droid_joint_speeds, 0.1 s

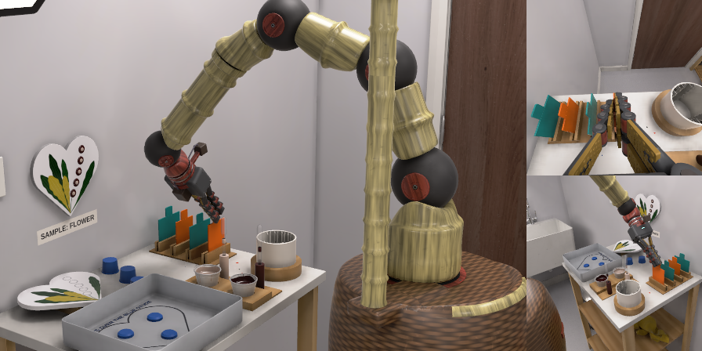R joints -26 22 38 80 -52 60 -48, 634 80 128, 22 -65 -73, -95 -33 0, 2. Torso joints 258. Camera -980 1202 785, 75 -60 -28, -62 -79 0

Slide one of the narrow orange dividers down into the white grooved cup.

[-0.01, -0.29, -0.16, 0.13, 0.13, 0.20, -0.27, 1.00, 0.000]
